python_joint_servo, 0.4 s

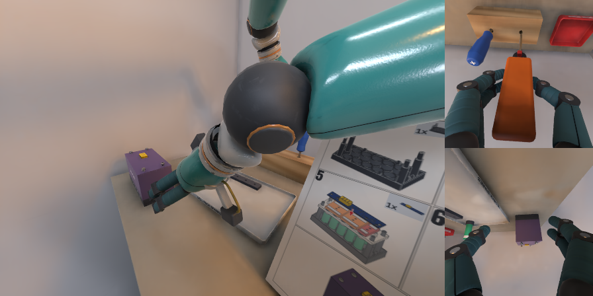R joints 97 16 -93 99 45 -37 -35, 361 248 86, 20 67 -71, -96 28 0, 98, tips 0 -58 146, 12 57 147, -12 57 147. L joints 120 -4 124 57 100 66 40, 723 168 233, 49 -18 -85, 30 95 -3, 35, tips 0 25 144, 12 -27 147, -12 -27 146. Torso joints 472. Base. Head 33 20. Camera 186 51 265, 79 51 -34, 54 -84 0
right.servo_j([1.699, 0.274, -1.623, 1.732, 0.782, -0.648, -0.613])
right.gripper.move(0.098)
right.move_thumb(0.000, -0.058, 0.146)
right.move_index(0.012, 0.057, 0.147)
right.move_middle(-0.012, 0.057, 0.147)
left.servo_j([2.090, -0.073, 2.157, 1.003, 1.751, 1.145, 0.702])
left.gripper.move(0.035)
left.move_thumb(0.000, 0.025, 0.144)
left.move_index(0.012, -0.027, 0.147)
left.move_middle(-0.012, -0.027, 0.146)
torso.move(0.472)
base.move(0.000, 0.000, 0.000)
head.move(0.576, 0.347)

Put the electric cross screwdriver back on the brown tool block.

right.servo_j([1.698, 0.274, -1.623, 1.732, 0.781, -0.648, -0.613])
right.move_thumb(0.000, -0.059, 0.145)
left.servo_j([2.060, -0.071, 2.165, 0.986, 1.763, 1.130, 0.692])
left.gripper.move(0.021)
left.move_thumb(0.000, -0.004, 0.131)
left.move_index(0.012, -0.002, 0.138)
left.move_middle(-0.012, -0.001, 0.138)
head.move(0.574, 0.347)
